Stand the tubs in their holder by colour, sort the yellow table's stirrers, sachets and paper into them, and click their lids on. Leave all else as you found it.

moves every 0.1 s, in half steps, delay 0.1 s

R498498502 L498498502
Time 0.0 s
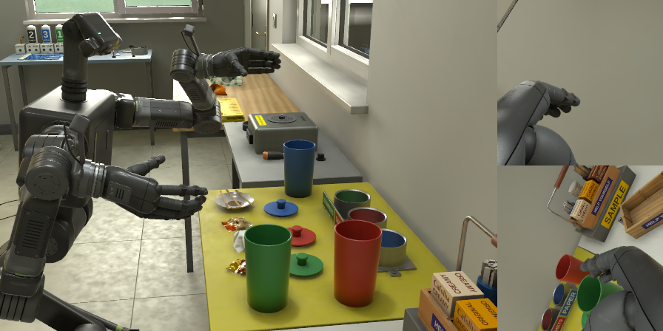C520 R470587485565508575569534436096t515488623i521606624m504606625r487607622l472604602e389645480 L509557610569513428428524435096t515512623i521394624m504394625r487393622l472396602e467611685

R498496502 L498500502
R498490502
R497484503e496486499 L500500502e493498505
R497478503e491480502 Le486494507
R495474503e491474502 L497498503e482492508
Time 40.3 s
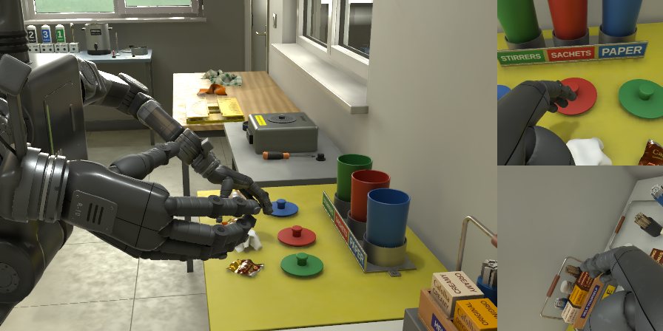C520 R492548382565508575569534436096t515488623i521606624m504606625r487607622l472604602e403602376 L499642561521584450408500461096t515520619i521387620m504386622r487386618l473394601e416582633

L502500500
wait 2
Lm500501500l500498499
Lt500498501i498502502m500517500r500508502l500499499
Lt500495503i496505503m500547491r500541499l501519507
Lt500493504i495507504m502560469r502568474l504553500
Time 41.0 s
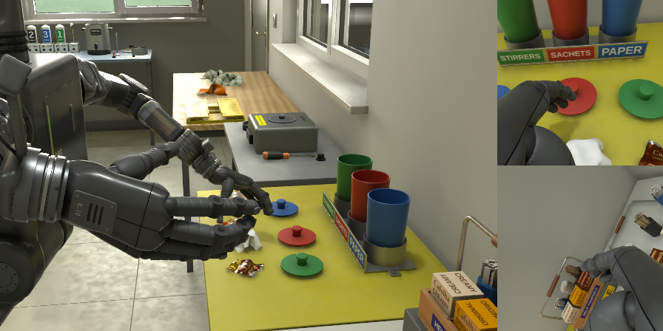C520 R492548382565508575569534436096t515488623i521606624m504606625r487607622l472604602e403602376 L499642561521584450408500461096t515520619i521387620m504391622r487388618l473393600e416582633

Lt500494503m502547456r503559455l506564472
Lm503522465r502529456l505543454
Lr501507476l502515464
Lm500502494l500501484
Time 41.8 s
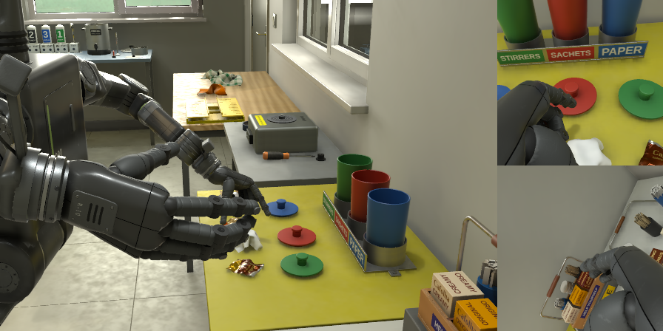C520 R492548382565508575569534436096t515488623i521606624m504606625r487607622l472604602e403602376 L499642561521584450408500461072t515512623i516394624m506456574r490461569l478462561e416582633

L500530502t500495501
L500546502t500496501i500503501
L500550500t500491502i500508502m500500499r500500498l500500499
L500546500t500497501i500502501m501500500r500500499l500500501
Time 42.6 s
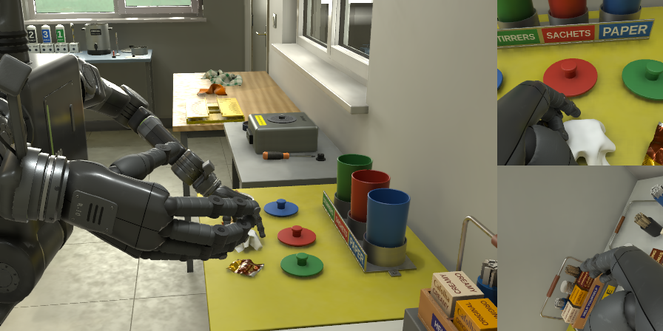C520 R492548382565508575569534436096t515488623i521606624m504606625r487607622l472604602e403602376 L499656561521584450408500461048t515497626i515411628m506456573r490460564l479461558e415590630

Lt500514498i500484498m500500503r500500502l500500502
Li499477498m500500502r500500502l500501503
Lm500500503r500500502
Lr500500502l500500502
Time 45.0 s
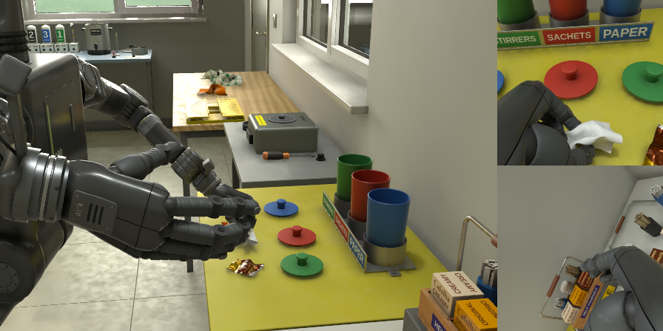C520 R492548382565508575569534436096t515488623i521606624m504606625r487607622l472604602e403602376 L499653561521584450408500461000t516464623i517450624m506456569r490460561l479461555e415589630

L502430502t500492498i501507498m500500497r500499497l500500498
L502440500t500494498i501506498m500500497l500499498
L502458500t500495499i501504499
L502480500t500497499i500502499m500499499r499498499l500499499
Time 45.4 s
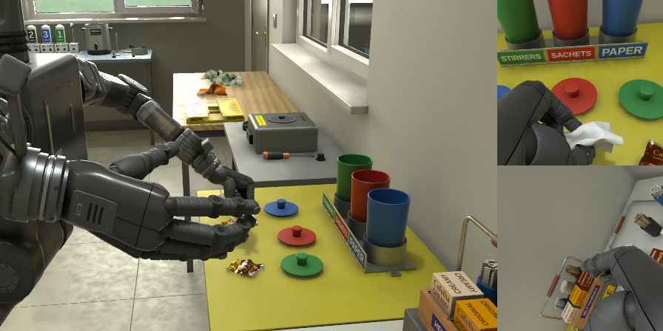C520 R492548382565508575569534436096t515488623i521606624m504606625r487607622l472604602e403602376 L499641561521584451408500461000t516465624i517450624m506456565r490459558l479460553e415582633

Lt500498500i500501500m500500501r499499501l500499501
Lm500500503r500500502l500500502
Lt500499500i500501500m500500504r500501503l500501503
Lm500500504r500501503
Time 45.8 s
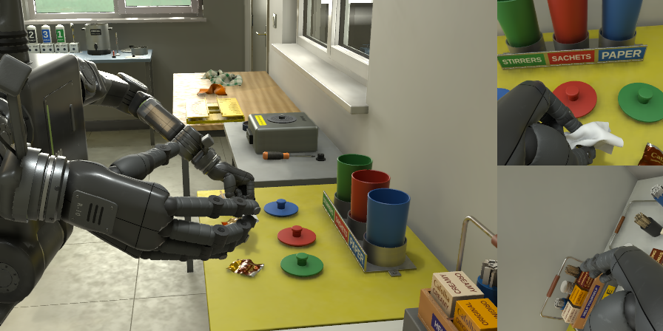C520 R492548382565508575569534436096t515488623i521606624m504606625r487607622l472604602e403602376 L499639561521584451408500461000t515465624i517450625m506456567r490459559l478460554e415581633

Lm500500503r500500503l501500502
Lm500500502l501500502
Lt500498500m500500502r500500502
L511490498t500492498i501506498m500500501
L524478495t501486495i502512495m500500498r500500498l500500498
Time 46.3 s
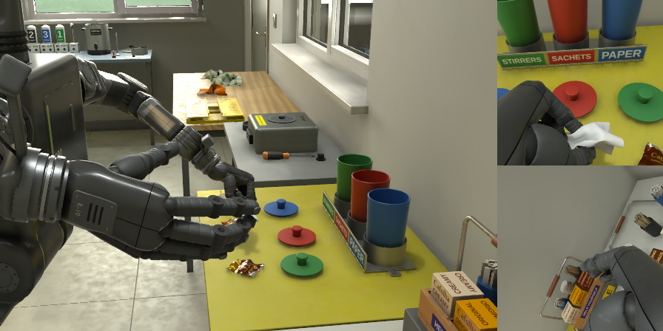C520 R492548382565508575569534436096t515488623i521606624m504606625r487607622l472604602e403602376 L499639561521584450408500461000t515465624i517450625m506456571r490459563l479460557e415581633

L543462491500498500500t501483494i503516493m500500497
L560448486502498500500i503516493m500500497r500500497e546512485
L577440482502496500500m500500497r500500497l501499498e565516475
L589438478503496503500m500500497l501499498
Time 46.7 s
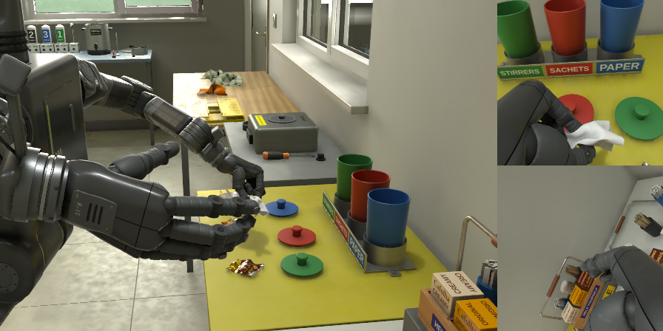C520 R492548382565508575569534436096t515488623i521606624m504606625r487607622l472604602e403602376 L507632559521584451408500460000t516465624i517451625m506456568r490459561l478460555e421583631

L591440476503494503500t501482494m500500497r500499497l500499498
L595444475504494501500m500500497l500500498
L595450475504494501500i503516493m500499498r500499498l500499498
L597452476504494501500m500499498
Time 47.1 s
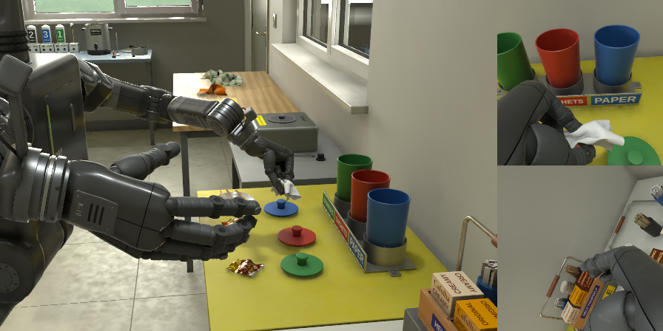C520 R492548382565508575569534436096t515488623i521606624m504606625r487607622l472604602e403602376 L526620554522586454410500457000t516464624i517451625m506456564r490458558l478459553e437587623

L597454476504494501500r499499499e584492440
L599458476504494501500
L601462476504492501500
L601464476504492501500
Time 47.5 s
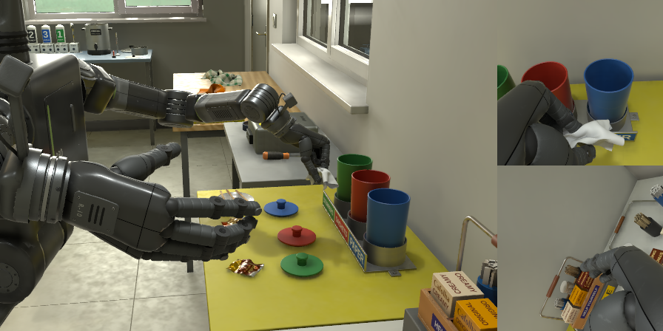C520 R492548382565508575569534436096t515488623i521606624m504606625r487607622l472604602e403602376 L546611549522587457411499454000t516464625i517451625m506455563r490458556l478458551e455587610

L601468476504492501500
L601476474502494500500
L601492476502496498500
L592510479502496498500e548468410
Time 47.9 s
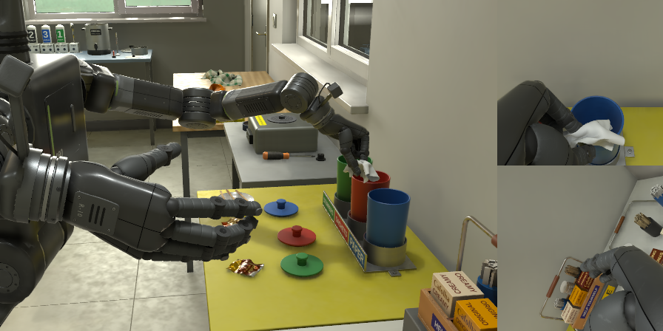C520 R492548382565508575569534436096t515488623i521606624m504606625r487607622l472604602e403602376 L570604543522589460414499450000t516464625i517451625m506455563r489457556l478458551e473580588

L570530486
L546544493
L520560500500498498500
L505562503
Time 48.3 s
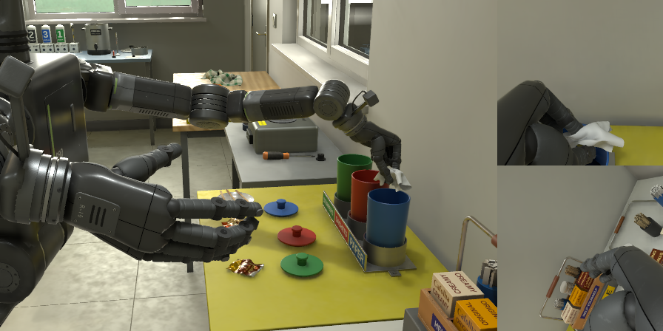C520 R492548381565508575569534436096t515488623i521606624m504606625r487607622l472604602e403602376 L583609539522589461414499449000t516464625i517451625m506455563r489457556l478458551e478577577

L499562504
L497558505
L491540512
L486522519
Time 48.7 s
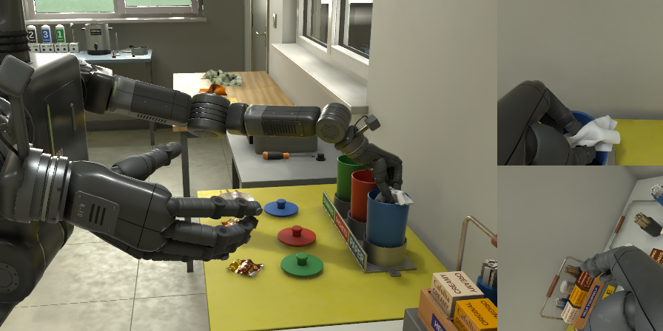C520 R492548382565508575569534436096t515488623i521606624m504606625r487607622l472604602e403602376 L584622540523589461414500448000t516464625i517451625m506455563r489457556l478458551e477582574

L484504527
L481500531t501484494i503515494
L484498529t501482494i503517493
L487496524t501484495i503514494
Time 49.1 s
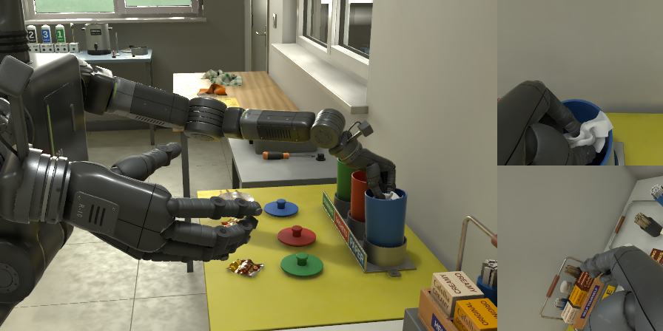C520 R492548382565508575569534436096t515488623i521606624m504606625r487607622l472604602e403602376 L581625544523589461415500448000t516465625i517451625m506455563r489457556l478458551e474585579

L490498516
hold
Lt500488497i501508497
Lt501486496i502509496
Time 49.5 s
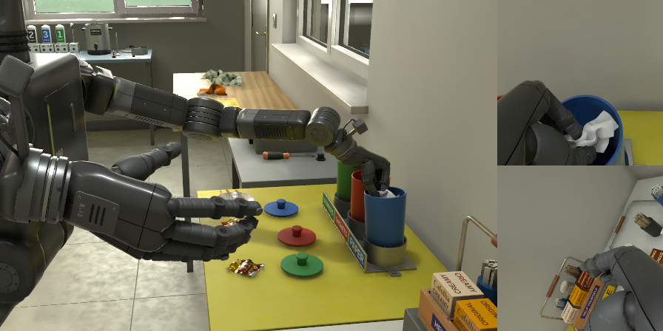C520 R492548382565508575569534436096t515488623i521606624m504606625r487607622l472604602e403602376 L579625547524589461414500448000t516466625i517452624m506455563r489457556l478458551e473586583

Lt501484495i502511495
Lt501483495i503514494
Lt501483494i503516493
Lt501482494i503518493
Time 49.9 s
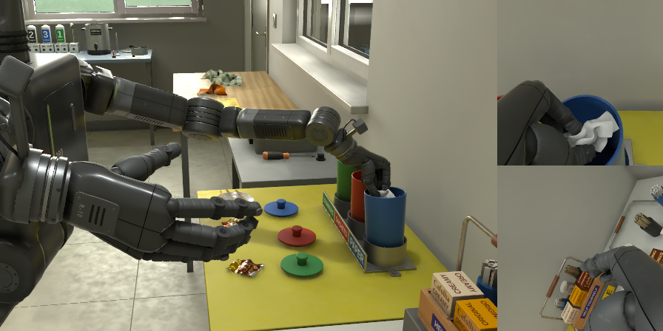C520 R492548382565508575569534436096t515488623i521606624m504606625r487607622l472604602e403602376 L579625547523589461414500448000t515464625i517450625m506455563r489458556l478458551e473586583

Lt502480493i504520491
L498498502t501482494i503516493m500500501
L498494502t500493497i500502498m500501505r501500502l501501503
L499492504t500506499i499486501m500501509r501502507l501503505
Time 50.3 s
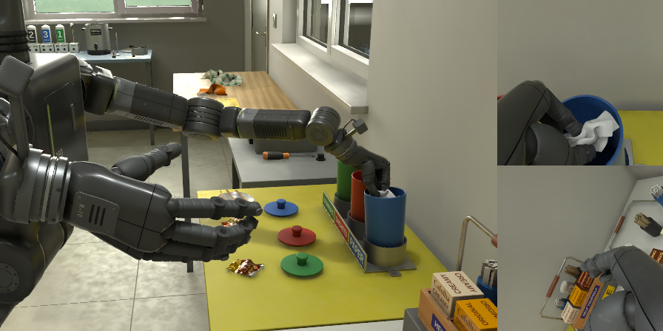C520 R492548382565508575569534436096t515488623i521606624m504606625r487607622l472604602e403602376 L579625547523589461414500448000t515464625i517450625m506455563r489458556l478458551e473586583

L500490502t499511499i498482500m500499507r500502508l500502504
L498482502t499513500i498482500m500500503r500501507
L498468500t500507501i499491500m500500502l500500502e505482507
L486452499i500498500r500500502
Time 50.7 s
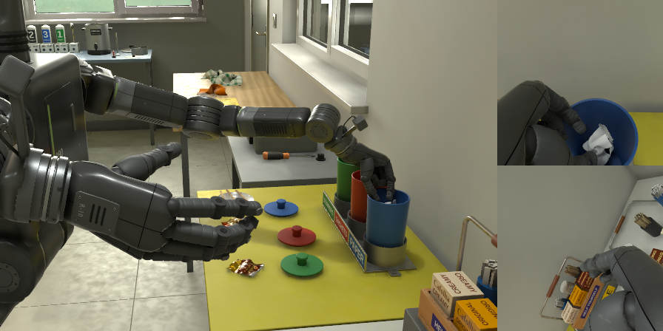C520 R492548382565508575569534436096t515488623i521606624m504606625r487607622l472604602e403602376 L579622547523589461415500448015t514474624i515432625m506456571r490460565l478461556e473586583

L464438496500502500500m500500502
L434448492498510500500m500500502l500500502
L408476489498522500500
L394510488496530501500
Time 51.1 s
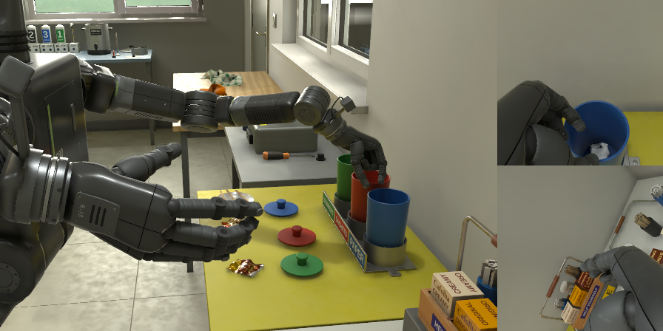C520 R492548382565508575569534437096t515488623i521606624m504606625r487607622l472604602e403602376 L570612546522589460412500452016t515475625i515431625m506456573r490460566l478461558e471583591

L393528485496532501500l501500501e440524573
L403538486496534501500e444518564
L417538488496538501500
L428538491496540501500
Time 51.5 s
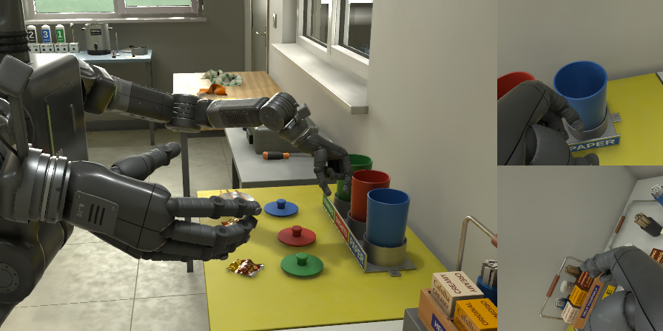C520 R492548382565508575569534437096t515488623i521606624m504606625r487607622l472604602e403602376 L549618542512588454404499473016t515475625i515431625m506456574r490460566l479461560e459588605

L430538491496540501500
L427544489494540501500
L425546488494540501500
L420550489496542501500
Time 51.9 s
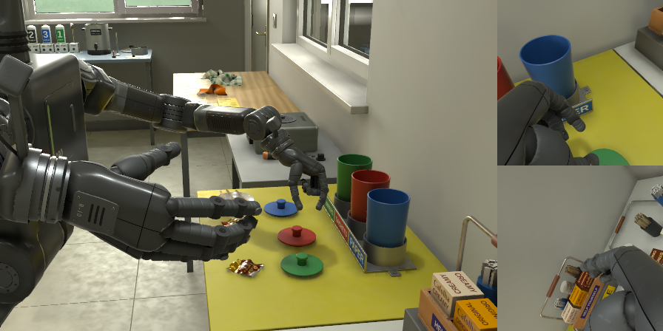C520 R492548382565508575569534437096t515488623i521606624m504606625r487607622l472604602e403602376 L534626540498587450400499501016t515475625i515431625m506456574r490460566l479461560e450591613

L419554489496542501500
L417556488496540501500
L415556486496540501500
L417554487496536499500
